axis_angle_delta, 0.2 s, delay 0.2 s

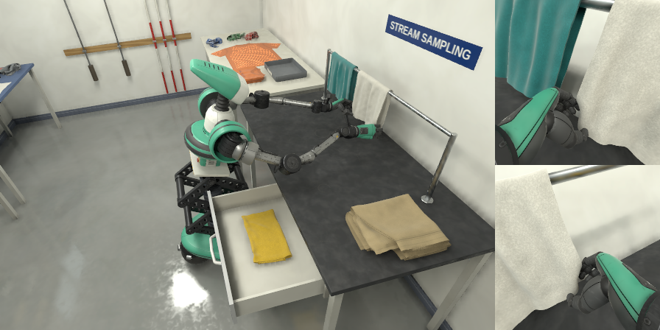R 862 -159 932, 70 56 -45, 70 -66 26, 39, tips 15 20 124, 21 74 125, 4 74 126, -13 74 121, -27 76 109. L 874 63 920, 71 -54 -45, -69 -67 -27, 38, tips 15 -20 124, 21 -73 125, 4 -73 125, -12 -74 122, -28 -76 109. Base. Camera -69 -1361 1830, 15 77 -62, 97 -25 -7

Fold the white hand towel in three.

right position: 0.3 0.1 0.0; rotation: -0.36 0.65 -0.67 0.1; gripper: 3.9; thumb: 0.0 0.0 0.0; little: 0.0 0.0 0.0
left position: 0.3 0.0 0.0; rotation: 0.41 -0.33 0.85 0.1; gripper: 3.8; thumb: 0.0 0.0 0.0; little: 0.0 0.0 0.0
base: 0.0 0.0 0.0
